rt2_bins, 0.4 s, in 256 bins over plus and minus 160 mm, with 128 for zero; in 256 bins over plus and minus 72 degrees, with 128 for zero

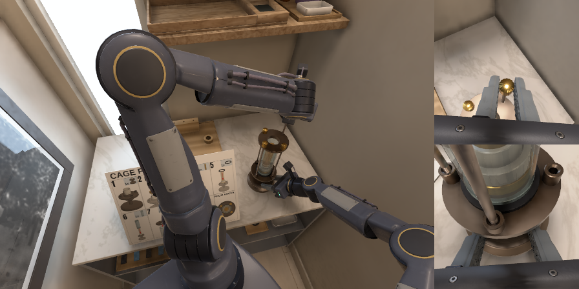R 454 288 767, -8 71 -70, 99 11 0, 50. L 490 322 1117, 61 35 -71, 51 -86 1, 17. Base. Head 54 50. Camera 17 63 1541, 38 52 -77, 81 -59 0

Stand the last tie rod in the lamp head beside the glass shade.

0 128 128 128 128 128 128 139 128 128 87 128 128 128 221 128 128 128 128 128
